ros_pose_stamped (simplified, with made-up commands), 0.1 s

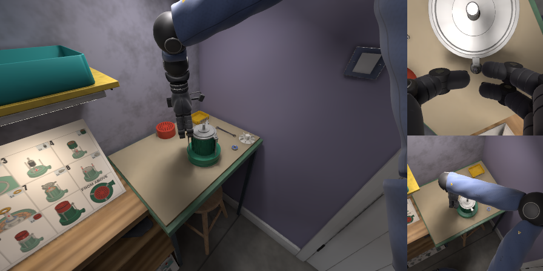R 674 -20 162, 1 -4 -100, -100 -3 -1, 13, tips 0 -18 159, 15 17 160, -15 16 160. Base. Head -8 36. Camera 142 -16 534, 80 -12 -59, -15 -99 0
pose: {position: {x: 0.6737, y: -0.0198, z: 0.1621}, orientation: {x: 0.719, y: -0.695, z: 0.020, w: 0.012}}
gripper: {position: 0.0126}
thumb: {thumb_x: 0.0000, thumb_y: -0.0182, thumb_z: 0.1586}
index: {index_x: 0.0152, index_y: 0.0173, index_z: 0.1604}
middle: {middle_x: -0.0152, middle_y: 0.0164, middle_z: 0.1598}
base: {forward: 0.0000, left: 0.0000, turn_left: 0.000}
head: {pan: -0.147, tilt: 0.632}

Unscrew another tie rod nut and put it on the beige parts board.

pose: {position: {x: 0.6769, y: -0.0202, z: 0.1618}, orientation: {x: 0.551, y: -0.834, z: 0.023, w: 0.011}}
gripper: {position: 0.0123}
index: {index_x: 0.0152, index_y: 0.0170, index_z: 0.1602}
middle: {middle_x: -0.0152, middle_y: 0.0161, middle_z: 0.1598}
base: {forward: 0.0002, left: 0.0000, turn_left: 0.000}
head: {pan: -0.145, tilt: 0.632}
